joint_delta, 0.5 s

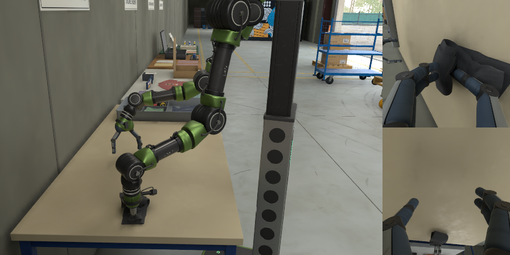R joints -24 26 54 31 -49 151, 581 81 912, -16 17 -97, -72 -69 0, 110, tips 0 -64 145, 12 63 147, -12 63 147. L joints 56 6 73 8 -84 -122, 361 442 871, 32 -69 -65, -28 59 -76, 28, tips 0 23 145, 12 -21 147, -12 -21 146. Torso joints 803. Base. Camera -188 1463 1556, 29 -90 -32, -95 -31 2

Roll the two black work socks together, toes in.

R500500500500500500501t500499500i500500500m500500500 L425447617290534605508t500504501i500494500m500495500 B500500500
